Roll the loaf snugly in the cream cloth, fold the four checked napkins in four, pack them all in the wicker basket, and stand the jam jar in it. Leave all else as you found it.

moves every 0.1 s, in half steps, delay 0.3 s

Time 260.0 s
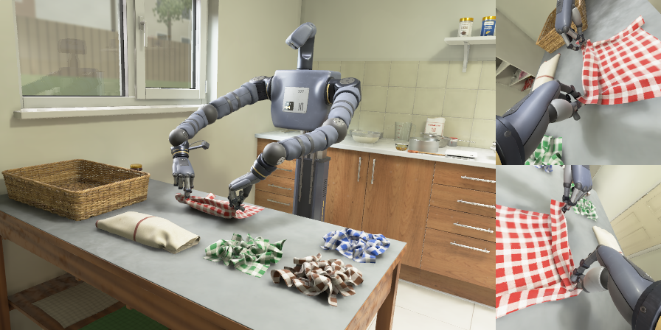C512 R450603576499600500535500406000t510550619i521540621m507564624r490542558l478541552e457537673 L500603543500600500599500483000t518438618i524431625m505460618r490458557l478459552e582540586

R498492500t501491500i498507499m500502500r500500502l500500502 L500492498t499511500i500498500l500500502
R498494500t499501500i499501500 L500494498t500504500
R496496502i500498501l500500502 L502496498
R498496502r500500502 L502496498l501500501
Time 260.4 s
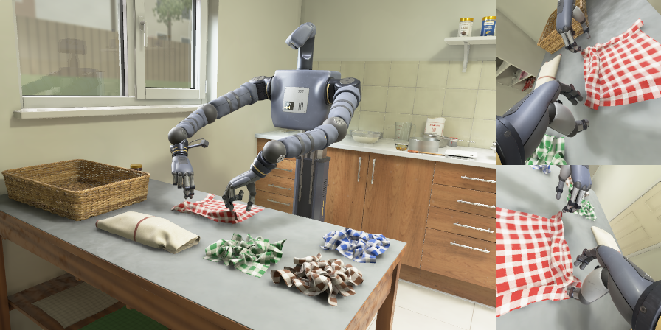C512 R450601576500600500535500406049t516514624i524578625m506578625r490541563l478540557e457536673 L500601542500600500599500483043t515482624i524423626m506424625r490460565l478460557e582539585

R498496502l501499502 L504496498
R496494502l501499501 L504494498
R494490506 L508490496
R492486508 L510486494
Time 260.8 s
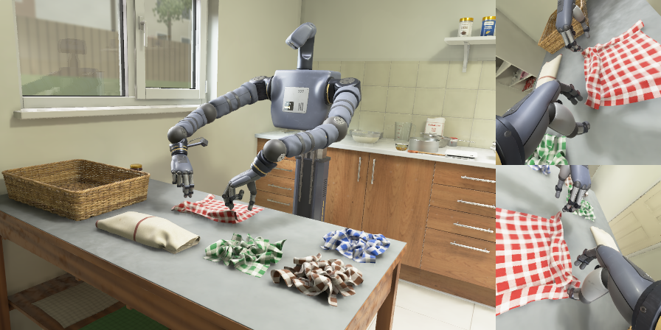C512 R449600577500600500535500406046t515516624i523577625m507577625r490541566l478540559e456536673 L500600542500600500599500483046t515484625i524423626m506423625r490460566l479461559e582539585

R488480510e484484512 L514480494
R486474512 L516474494e522488486
R486472514 L518472492
R488474514 L516472494
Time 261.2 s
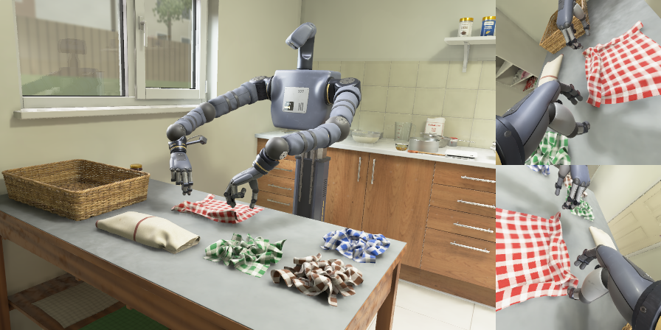C512 R448598578500600500535500406046t515516624i523577625m507577625r490541566l479539560e455535675 L502598541500600500599500483046t515484625i524423626m506423625r490460566l479461559e584538584

R492476520500502500500 L516478504502496500500
R501480528500504500500 L514480518502492500500
R509484538500506500500 L515484536500488500500
R517486544500506500500 L511486548500486500500
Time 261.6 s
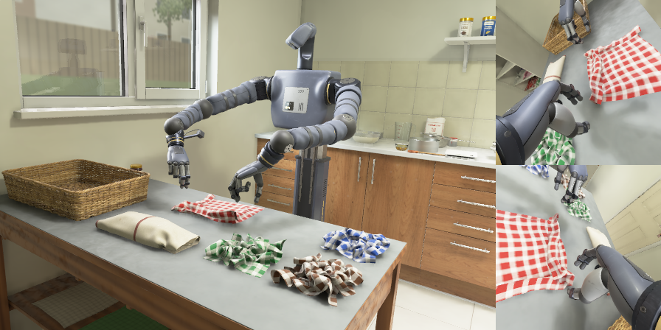C512 R445592581500600500534500406046t515516624i523577625m507577625r490541566l479539560e451531678 L505592539500600500599500484046t515484625i524423626m506423625r490460566l479461559e589536581

R521488548500508500500 L511488554500486500500
R521488548500508498500 L511488554500486500500
R521488548500508498500 L511488556500484500500
R521490548500508500500 L509488556502484500500e540496497
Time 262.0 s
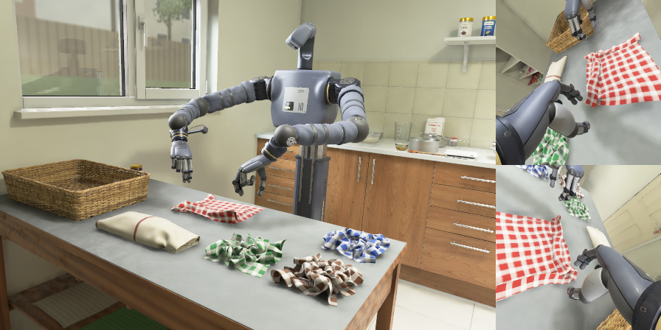C512 R447589588500600500531500405046t515516624i523577625m507577625r490541566l479539560e445530688 L508589546500600500600500491046t515484625i524423626m506423625r490460566l479461559e600538580

R521490548500506500500e483482546 L509488554502484500500
R521488546502506498500 L509488554500484500500
R521486546502508498500 L511488554500486500500
R521488544500508500500 L511490552502486500500
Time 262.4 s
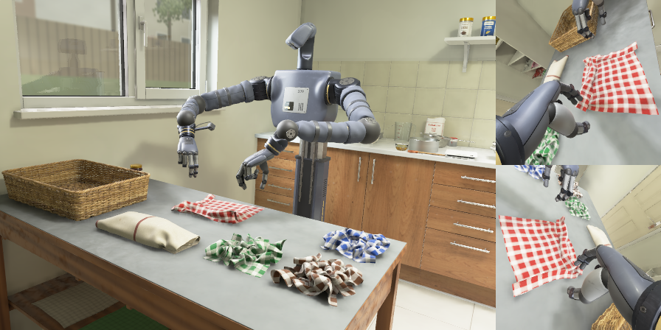C512 R452587599500600499524499403046t515516624i523577625m507577625r490541566l479539560e441528700 L510587559500600500600500504046t515484625i524423626m506423625r490460566l479461559e610538579

R517492538500506500500 L509490542502488500500
R511494528500504500500 L505492530500490500500
R504496514 L502496514
L500500504
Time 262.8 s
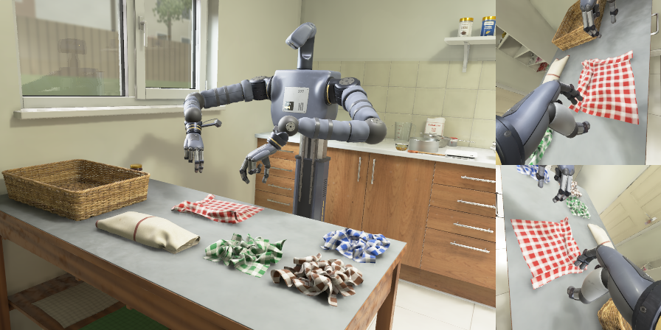C512 R456584609500600499519499402046t515516624i523577625m507577625r490541566l479539560e438525709 L512584570500600500599500515046t515484625i524423626m506423625r490460566l479461559e616538580

R502500498
hold
R502502500 L500502502
R504508502498500498500 L502510508
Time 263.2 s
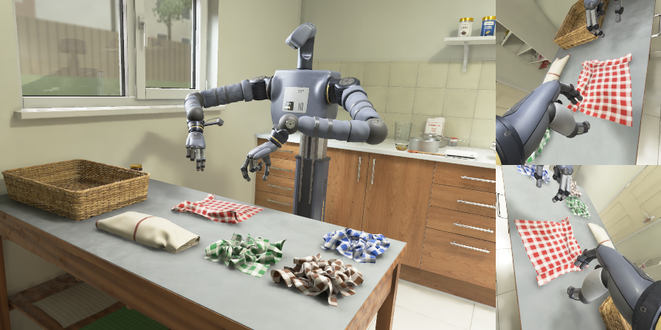C512 R457584612500600499518499402046t515516624i523577625m507577625r490541566l479539560e437524713 L513583573500600500598500519046t515484625i524423626m506423625r490460566l479461559e617539580

R510518502494498498500 L504520514500498500500
R516530502490496498500 L506532522500494500500
R520540504488496498500 L507542528500494500500
R520544506488496496500 L507546532500494500500
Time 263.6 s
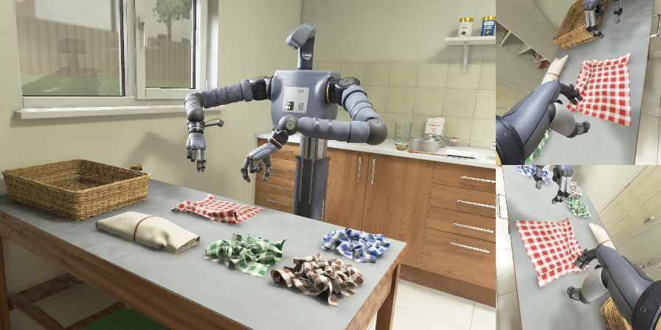C512 R458585612501600498518498402046t515516624i523577625m507577625r490541566l479539560e438525713 L513585574500600500598500518046t515484625i524423626m506423625r490460566l479461559e617539580

R522544504486494496500 L507546532500494500500
R522544504486494498500 L509546532500494500500
R522544504486496498500 L509546532500494500500
R522542504486496496500 L509546532500494500500
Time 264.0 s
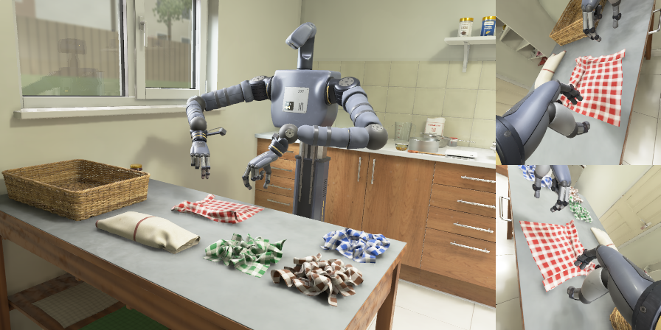C512 R462593612503599490521489403046t515516624i523577625m507577625r490541566l479539560e439529716 L515594580500600500597500523046t515484625i524423626m506423625r490460566l479461559e619544583

R520542504488496496500 L507546530500494500500
R516540504490496496500 L507544524500496500500
R512536502492498498500 L504538518500496500500
R508532502 L502532510e498510506
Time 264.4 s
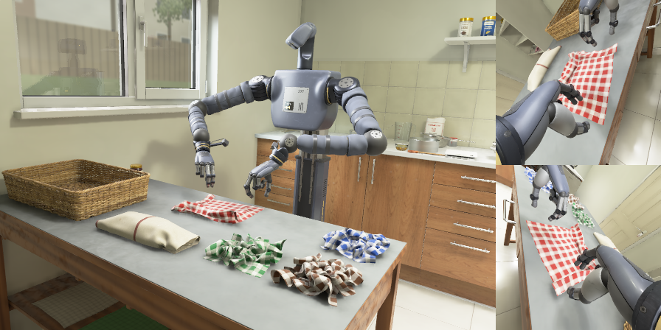C512 R467602612506598480524479405046t515516624i523577625m507577625r490541566l479539560e441535718 L516604587500600500596500527046t515484625i524423626m506423625r490460566l479461559e620550586

R504528500 L500528504
R498522500 L500524498
R500518500e500498490 L500520500
R500514500e498496492 L502512498
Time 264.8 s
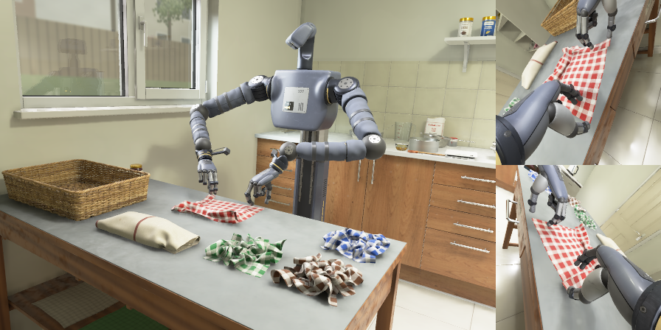C512 R470610612507597475525474407046t515516624i523577625m507577625r490541566l479539560e442540718 L517612590500600500595500530046t515484625i524423626m506423625r490460566l479461559e620554589

R500508500e500500496 L500508500
R500506500e502502498 L500506500
R500508500e502502498
Rt500500501e500502500 L500506500
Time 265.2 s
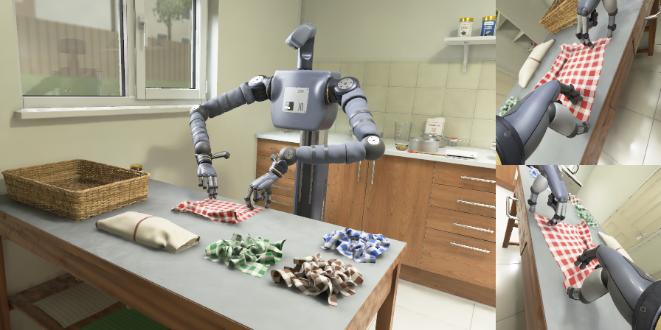C512 R469613612507597475525474407046t515516624i523577625m507577625r490541566l479539560e443540717 L517615590500600500596500530046t515484625i524423626m506423625r490460566l479461559e620555590

Li500500499
Lt500499499
hold
hold
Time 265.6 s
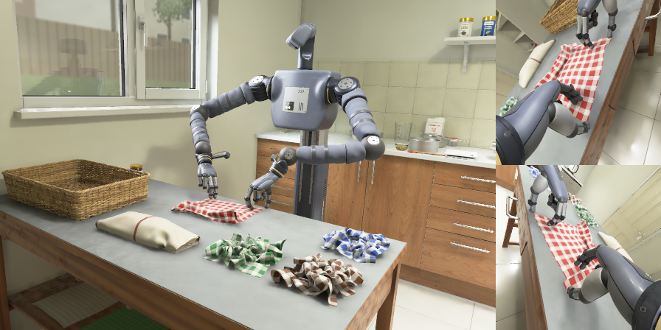C512 R469613612507597476525475407045t515517624i523577625m507577625r490541566l479539560e443540716 L517615590499600500596501530046t515484625i524423626m506423625r490460566l479461559e620556590

hold
Lt500495500i500504500m500504500
Li500504501
Lm500504500
Lt500496500i500504500m500505500
L502506500t500497501i500506500m500504501
Lt500497501m500504501
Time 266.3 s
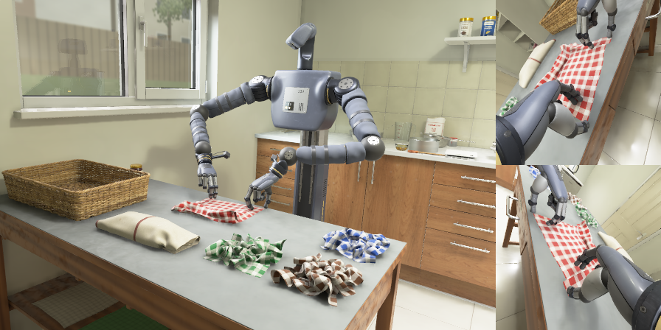C512 R469613612507597476525475407045t515517625i523577625m507577625r490541566l479539560e443540716 L517616590499600500596501530041t515481624i524426625m506425625r490460566l479461559e620556590

Lt500496500i500506500m500505500
Lt500495500i500506500m500506500
Lt500494500i500506500
Lt500495500i500506500m500501500
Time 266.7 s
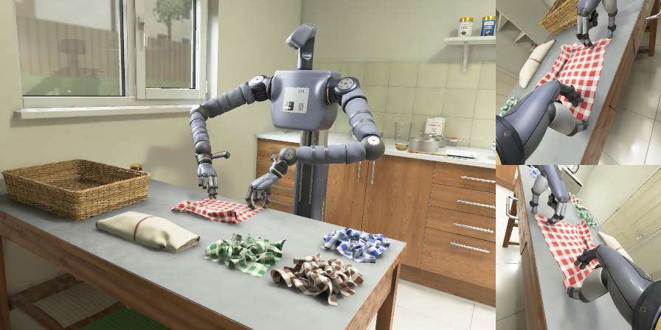C512 R469613612507597476525475407045t515517625i523577625m507577625r490541566l479539560e443540716 L517615590499600500595501530033t515478625i524429626m506429626r490460566l479461559e620556590

Rt500500499 Lt500495500i500507500m500501499
Lt500495500i500506500
Lt500494499i500503499
Lt500494500
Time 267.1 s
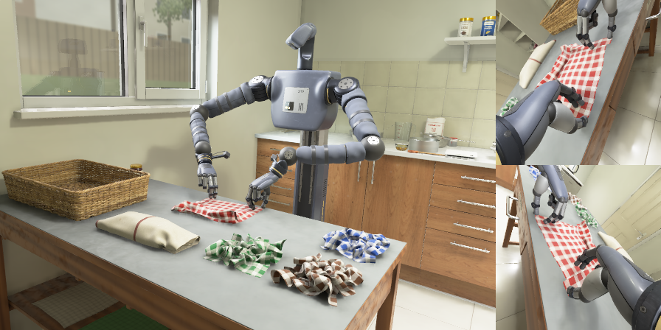C512 R469613612507597476525475407045t515517625i523577625m507577625r490541566l479539560e443540716 L517615590499600500596501530023t515472625i524437626m506432626r490460566l479461559e620556590

Rt500500501
Lt499496500
Lt500495500
Lt500495500
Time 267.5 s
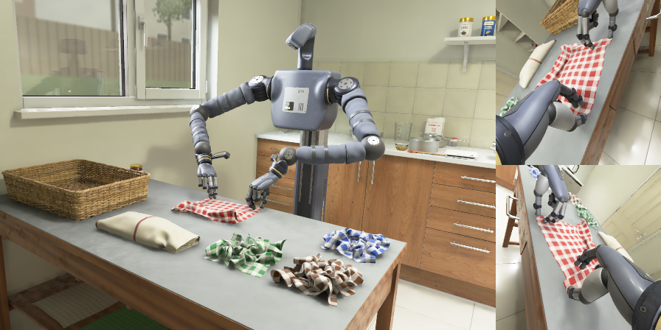C512 R469614612507597476525475407045t515517624i523577625m507577625r490541566l479539560e443540716 L517615590499600500595501530016t516466624i524438626m506432625r490460566l479461559e620556590

Lt500494500
Lt500492499
Lt500492499
Lt501492497i499502499m500503499
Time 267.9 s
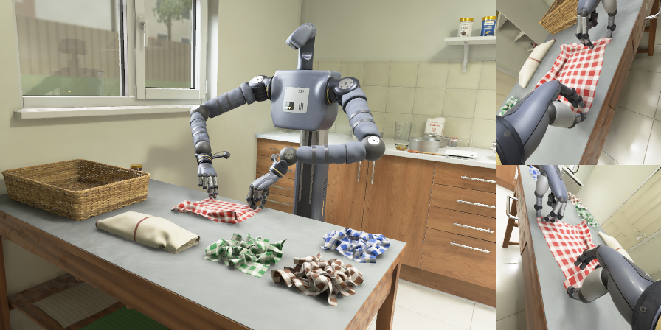C512 R469613612507597476525475407045t515517624i523577625m507577625r490541566l479539560e443540716 L517615590500600500595500530011t515462625i524440625m506432625r490460566l479461559e620556590

Lt502477490i498509497m500510497r500500498l500500498
Lt505464481i497516494m499516494r500500497
Lt505468480i497516493m499515493l501500497
Lt506474484r500500497
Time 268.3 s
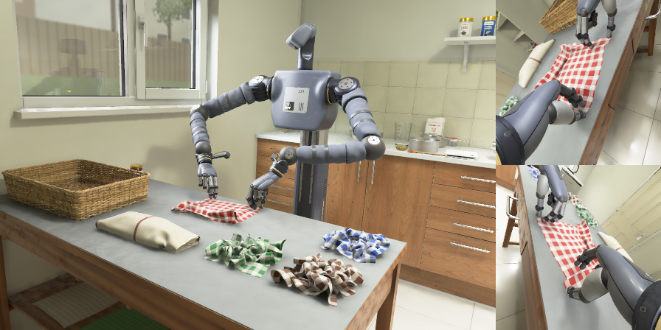C512 R469613612507597476525475407045t515517624i523577625m507577625r490541566l479539560e443540716 L517615590500600500595500530009t515461626i524440625m506432625r490460566l479461559e620556590

Lr500500497l501499498
Ll500500498
Lm500511495r500500497l500500498
Li498515494l500500498
Lr500499497l500499498
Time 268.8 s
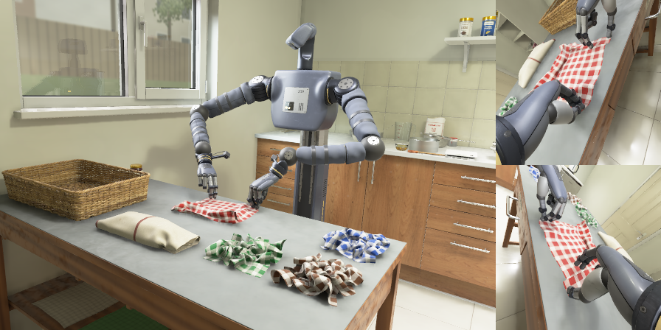C512 R469613612507597476525475407045t515517624i523577625m507577625r490541566l479539560e443540716 L517616590500600500596500530000t513446620i522445624m505441623r490460561l479460555e620556590

R500508500 Ll500499498
R496508502t499499500 Lt507474484i498515493r500499498l500499498
R492508506 Lr500499498
R488508508 Ll500499499
R484508510t498497501 Lr500498499
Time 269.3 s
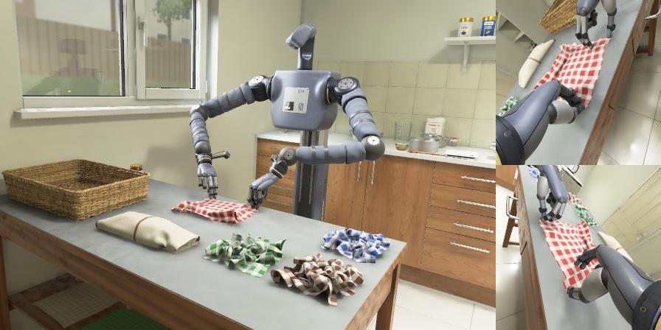C512 R469613612507597476525475407045t515517624i523577625m507577625r490541566l479539560e443540716 L517616590499600500596501530000t513446620i522445624m505441623r490459558l478459552e620556590

R482508512
R482508514t497494501 Lm500512494
R482508514500498500500t496492501
R482508514t495490501
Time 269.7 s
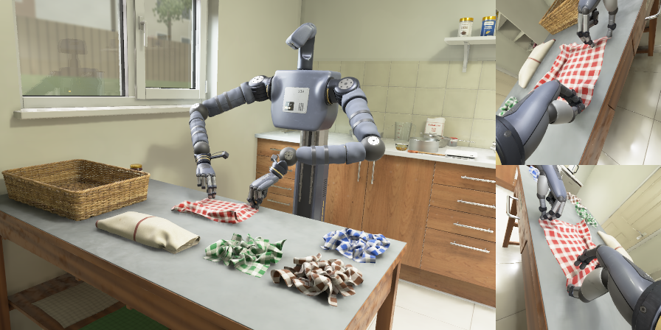C512 R468614614507597475525474407041t517521624i523577625m507577625r490541566l479539560e442538717 L517616590499600500596501530000t513446621i522445624m505441623r490458556l478458551e620556590

R482508514t495489500
R482510514t495488500
R482510514500500500500t495487500
R484510514t495487500
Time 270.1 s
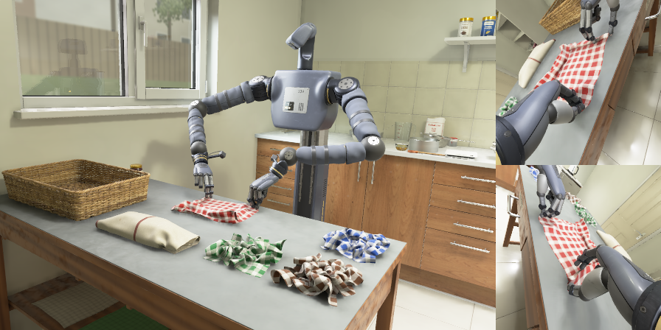C512 R465614616508597475526474407040t517522624i523577625m507577625r490541566l479539560e440535718 L517616590499600500596501530000t513446621i522445624m505441623r490457556l478458551e620556590

R486510514t494486500
R490510512t494485500
Rt494485501
R496510506t494484501
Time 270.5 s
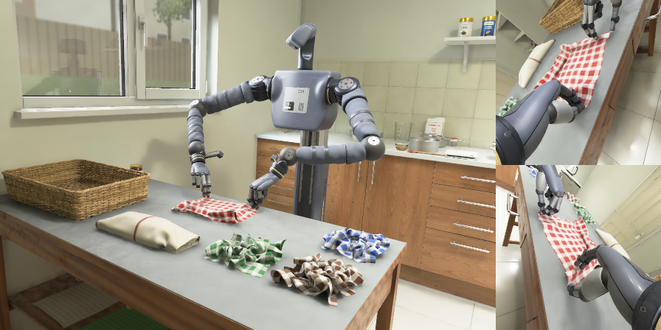C512 R462614618508596474525473407041t516521624i523577625m507577625r490541566l479539560e440535720 L517616590499600500596501530000t513446621i522445624m505441623r490457556l478458551e620556590

hold
Rt495483500
R494512508
R492512510t495483500
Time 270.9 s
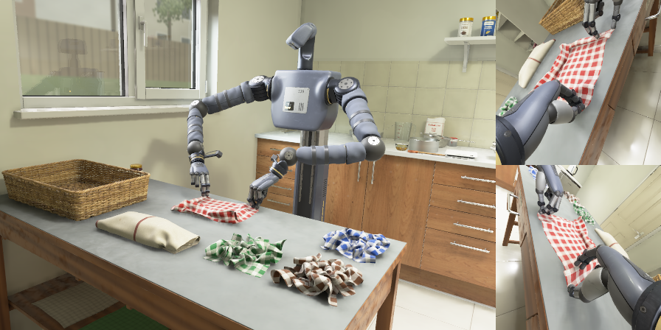C512 R461614619508596474526473407042t515520624i523577625m507577625r490541566l479539560e440535721 L517616590499600500596501530000t513446621i522445624m505441623r490457556l478458551e620556590

R488512514
R482514518t495482499
R478514522502500502500
R478514522t494482499
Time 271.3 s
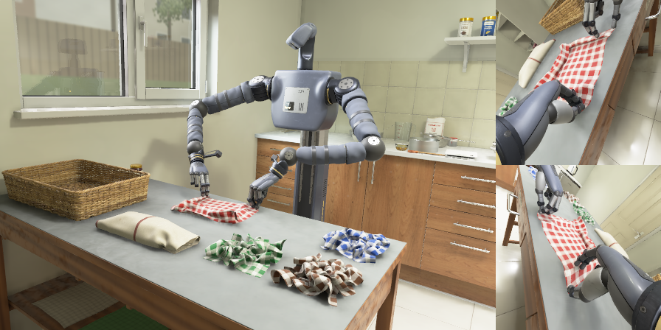C512 R460614619508596474526473407043t515519624i523577625m507577625r490541566l479539560e441535721 L517616590499600500596501530000t513446621i522445624m505441623r490457556l478458551e620556590

R480514520t494481500
R482516518506500502500
R484516514510498504500t494482500
R488518510514498506500e492480480 Li498516493
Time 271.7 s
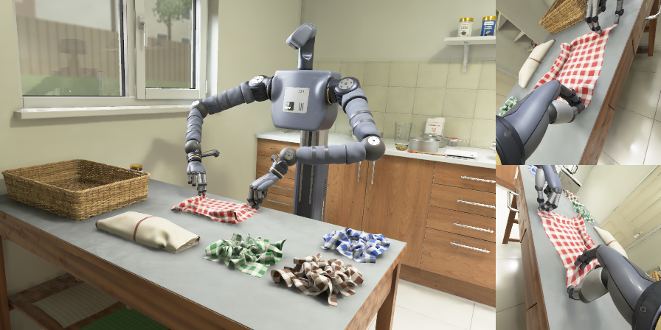C512 R457614622507597475525474407044t515518624i523577625m507577625r490541566l479539560e441536725 L517616590499600500596501530000t513446621i522445624m505441623r490457556l478458551e620556590

R490520506518500506500t494483499e489474470
R490520506518500506500e491478468
R490520506518500506500
R488520508518500506500 Lt506473484
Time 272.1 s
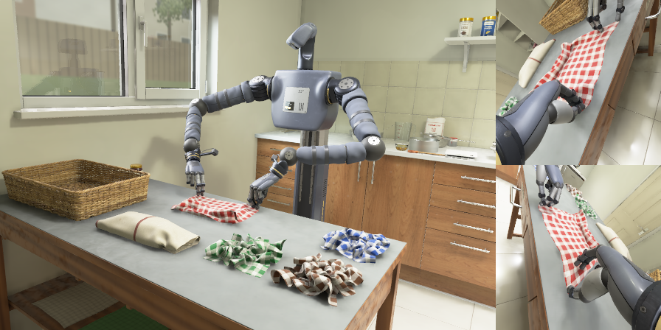C512 R455614623505598482526481405044t516518624i523577625m507577625r490541566l479539560e440533723 L517616590499600500595501530000t514446621i523445624m505441623r490457556l478458551e620556590

R488520508518500504500t493485500
R490518508514498504500t494485500i500499500 Lt506473483
R490518508510498504500t499506500i500493499m500494499r500500498l500500499 Lt505476484
R492516510t501522496i499487498m499488497r500500497l500500497
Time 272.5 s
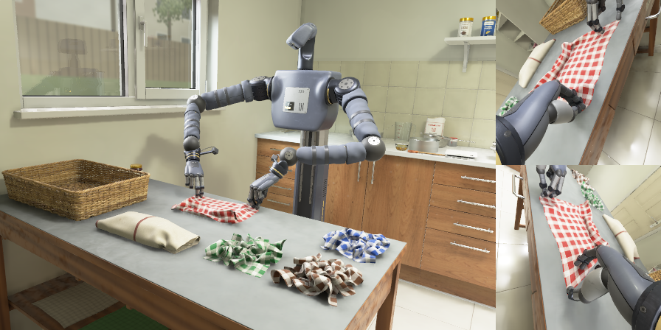C512 R454615623501600494526494404046t516516624i523577625m507577625r490541566l479539560e438529717 L517616590499600500595501530000t514444620i523446624m505441623r490457556l478458551e620556590

Rt501528494i499484497m499486497l501500497
Rt501520496i499485498r500500497
Rt499485503i500503500m501510503r500500502l500500502
Rt498478505i500507501l500500502
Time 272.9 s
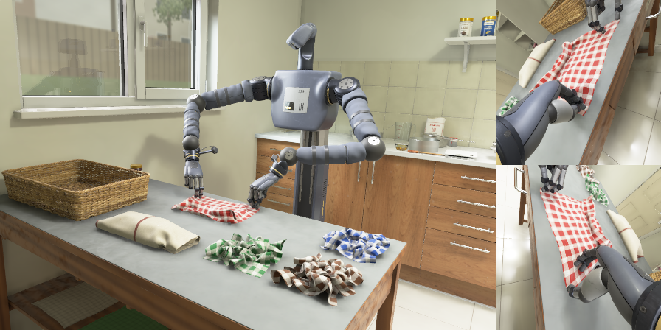C512 R453616623500600499527499404030t516527623i524575625m506569623r490540564l479539558e438528714 L517616590499600500595501530000t514443620i523446624m505441623r490457556l478458551e620556590

R500500500500500500500i500508501m501511502 L498500500
Rt499486502i500507501m500506501l500500501
Rt499489500i500503500
Rt499492500i500499500m500501500 L500500500
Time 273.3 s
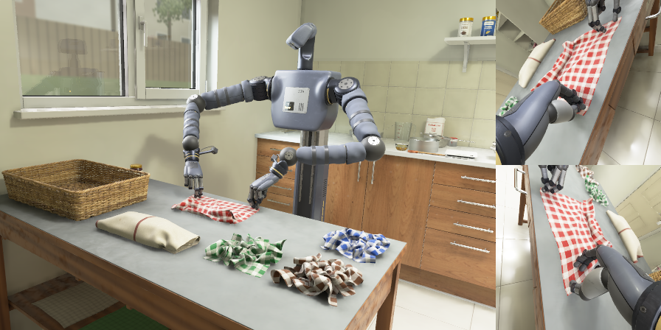C512 R453616623500600499527499404031t516527623i524574625m506573625r490540565l479539559e438528715 L517616590499600500595501530000t514443620i523446624m505441623r490457556l478458551e620556590

Rt499493500i500498500
Rt500502501i500496500m500496500
Rt500504500i500494500m500495500
Rt500505500m500495500
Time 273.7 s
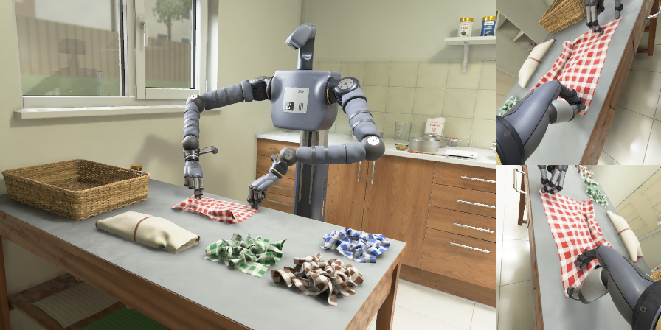C512 R453615623500600499527499404047t515516624i524578626m507577625r490540566l479539559e438528715 L517616590500600500596500530000t514443620i523447624m505441623r490457556l478458551e620556590

Rt500505500i500494500m500495500
Rt500505500i500494500m500495500
Rt500505500i500494500m500495500
R500504498t500506500i500494500m500495500
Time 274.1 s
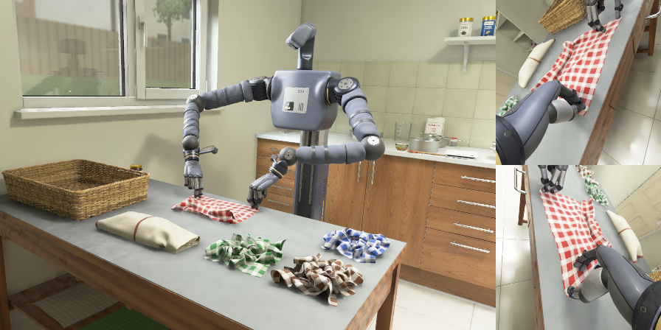C512 R453615623500600499527499404040t515517624i524572626m507572625r490540566l479539559e438528715 L517616590500600500596500530000t514443620i523447624m505441623r490457556l478458551e620556590

Rt500507500i500494500m500495500
Rt500502500i500494500m500495500
Ri500494500m500495500
Rt500502499i500494500m500495500
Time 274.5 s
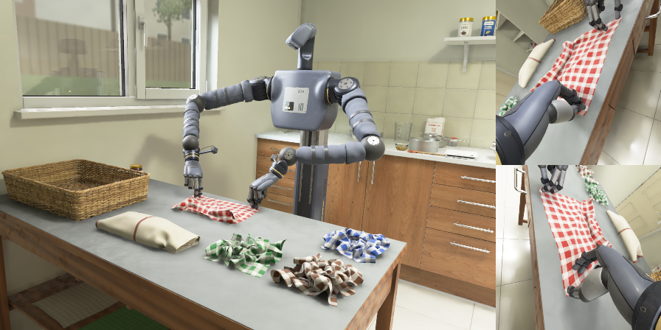C512 R453615623500600499527499404032t515518625i524565626m506566625r490540566l479539559e438528715 L517616590500600500596500530000t514443620i523447624m505441623r490457556l478458551e620556590

Ri500494500m500495500
Ri500493500m500495500
Ri500493499m500495500
Ri499492498m500495500
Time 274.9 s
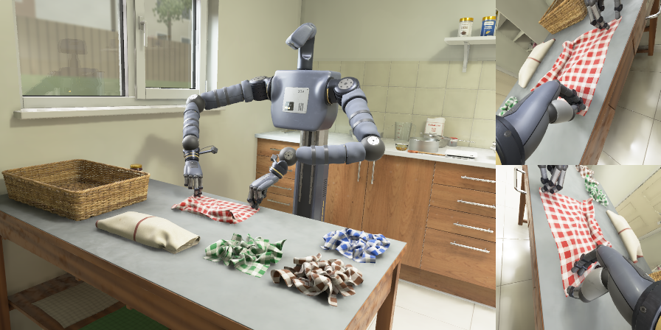C512 R453615623500600499527499404027t515517625i524559626m506560625r490540566l479539559e438528714 L517616590500600500596500530000t514443620i523447624m505441623r490457556l478458551e620556590

Ri499492498m500494500
Ri499498499m500494500
Rm500494499
Rt500511499i499496499m499495498
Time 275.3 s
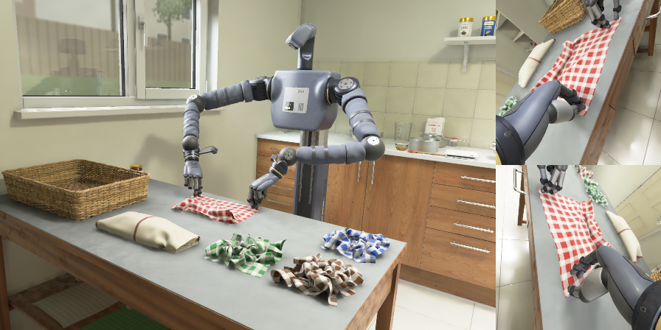C512 R453615622500600498527498404017t515520624i524551626m507553626r490540566l479539559e438528714 L517616590500600500595500530000t514443620i523447624m505441623r490457556l478458551e620556590

Rt502526494i497491496m498490494r500500498l500500498
Rt504539486i495485492m498485490r500500497
Rt504536484i495485492m499485490l501500497
Rt504528487m499489494r500500497l501501497
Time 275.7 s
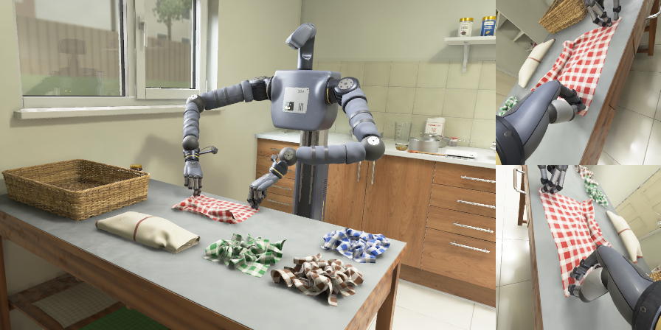C512 R453615623500600499527499404008t515523624i523545624m506547625r490540566l479539559e438528714 L517616590500600500596500530000t514443620i523447624m505441623r490457556l478458551e620556590

Rt500496503i501503501m501506505r500500503l500500503
Rt500500503
Rt499502502
Rt499504501
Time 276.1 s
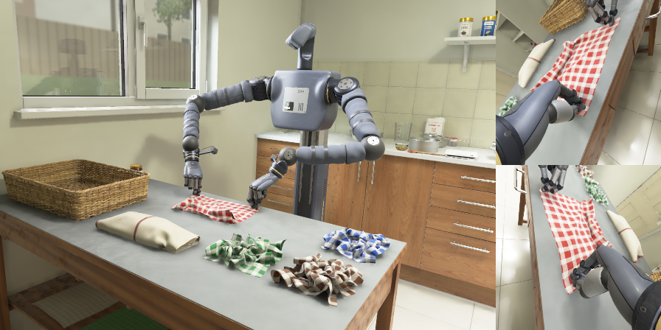C512 R453616623500600499527499404000t515538621i522543623m505539620r491540562l479539556e438528714 L517616590500600500596500530000t514443620i523447624m505441623r490457556l478458551e620556590

Rt499505500i500499500
R500500500t499506500
Rt499507500
R500502498t499507499
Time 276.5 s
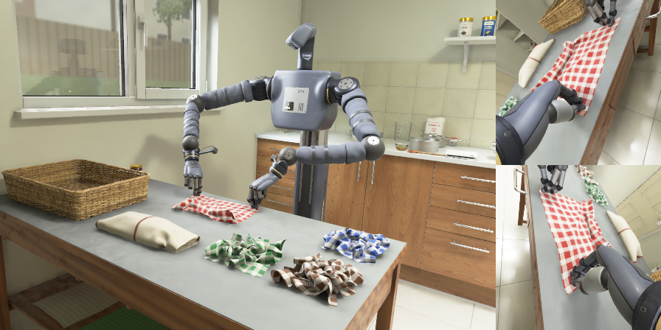C512 R453615623500600499527499404000t516537625i524548625m506545625r491540566l479539560e438528715 L517616590500600500596500530000t514443620i523447624m505441623r490457556l478458551e620556590

Rt499509498
Rt501520492i497491496m499492496r499500498l500500498
Rt503533483i494484493m498486491r500500497l501500497
Rt505540477i492481490m497482488r500500497
